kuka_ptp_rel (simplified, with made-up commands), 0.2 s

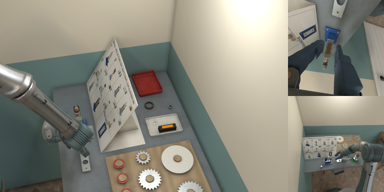R joints -10 35 114 48 55 -139, 444 225 121, -29 56 -78, -92 -39 5, 34. Torso joints 244. Base. Camera 766 -480 1145, -6 68 -73, 99 13 4

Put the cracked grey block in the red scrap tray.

PTP_REL {A1 1.96, A2 3.22, A3 -0.28, A4 9.34, A5 10.55, A6 -8.39}
